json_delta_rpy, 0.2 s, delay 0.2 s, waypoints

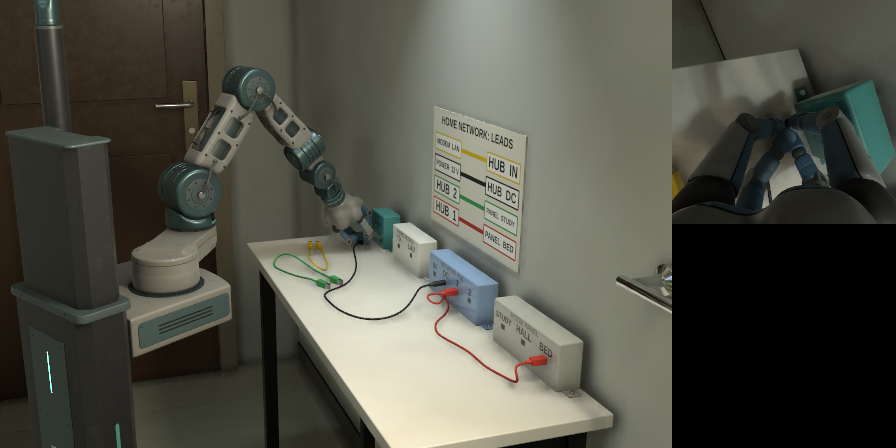R 696 -8 19, 61 -4 -79, -7 -100 0, 6, tips 0 -12 157, 22 0 157, 0 14 159, 7 0 143. Base. Camera -942 -1349 666, 72 63 -28, 66 -75 0

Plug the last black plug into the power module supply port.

{"arm": {"position": {"x": -2.6, "y": 3.0, "z": 0.0}, "rotation": {"roll": 0.3, "pitch": 0.3, "yaw": 0.5}, "grip": 0.00, "thumb": {"thumb_x": 0.0, "thumb_y": 4.5, "thumb_z": -0.5}, "index": {"index_x": -0.1, "index_y": 0.0, "index_z": 0.0}, "middle": {"middle_x": 0.0, "middle_y": -5.3, "middle_z": -3.6}, "ring": {"ring_x": -0.3, "ring_y": 0.0, "ring_z": 0.6}}, "base": {"forward": 0.0, "left": 0.0, "turn_left": -0.1}}
